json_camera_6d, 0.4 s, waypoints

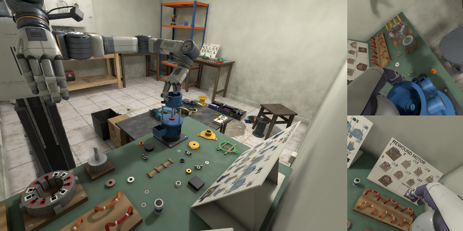R -290 -70 405, -6 88 48, 59 42 -69, 96, tips 15 -12 123, 21 106 124, 4 106 125, -13 107 122, -28 104 102. L -2 -97 778, 1 84 54, 66 -41 63, 77, tips 15 -2 125, 24 -93 126, 6 -94 125, -10 -42 56, -22 -42 51. Base. Camera 537, 6 -88 -48
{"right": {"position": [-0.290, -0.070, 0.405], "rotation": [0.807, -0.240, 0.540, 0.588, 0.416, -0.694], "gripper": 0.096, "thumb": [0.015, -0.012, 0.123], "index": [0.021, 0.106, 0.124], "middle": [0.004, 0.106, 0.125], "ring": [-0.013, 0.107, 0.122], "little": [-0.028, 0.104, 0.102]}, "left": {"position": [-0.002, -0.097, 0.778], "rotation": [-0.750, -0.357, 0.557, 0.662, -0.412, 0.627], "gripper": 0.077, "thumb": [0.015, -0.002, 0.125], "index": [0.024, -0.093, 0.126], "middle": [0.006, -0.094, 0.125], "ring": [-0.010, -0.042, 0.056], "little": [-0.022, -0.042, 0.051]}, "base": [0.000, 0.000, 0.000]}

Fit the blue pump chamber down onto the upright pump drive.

{"right": {"position": [-0.290, -0.070, 0.405], "rotation": [0.798, -0.243, 0.552, 0.600, 0.413, -0.685], "gripper": 0.096, "thumb": [0.015, -0.012, 0.123], "index": [0.021, 0.106, 0.124], "middle": [0.004, 0.106, 0.125], "ring": [-0.013, 0.107, 0.122], "little": [-0.028, 0.104, 0.102]}, "left": {"position": [0.001, -0.100, 0.778], "rotation": [-0.755, -0.382, 0.533, 0.655, -0.398, 0.642], "gripper": 0.062, "thumb": [0.018, -0.048, 0.117], "index": [0.022, -0.069, 0.125], "middle": [0.006, -0.070, 0.122], "ring": [-0.011, -0.042, 0.056], "little": [-0.022, -0.042, 0.051]}, "base": [0.000, 0.000, 0.000]}
